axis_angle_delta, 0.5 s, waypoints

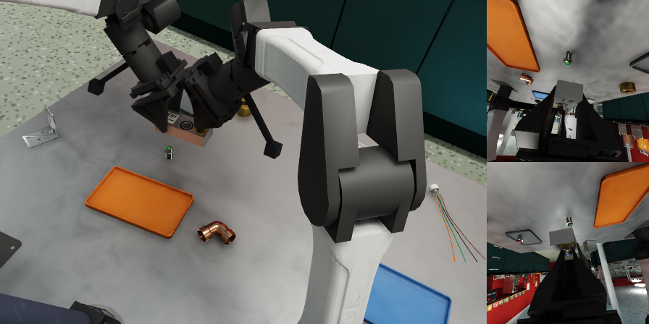R 378 22 120, 4 69 -72, -100 4 -2, 17. L 382 97 89, 0 -62 -79, 100 1 0, 40. Camera -124 -208 624, 65 19 -73, 38 -92 11

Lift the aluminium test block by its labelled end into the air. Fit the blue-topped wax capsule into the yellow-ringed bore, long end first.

right position: 0.1 0.3 -0.8; rotation: -0.96 -0.28 -0.07 1.4; gripper: 1.2
left position: 0.1 0.2 -0.1; rotation: 0.89 -0.34 0.30 0.9; gripper: 2.9
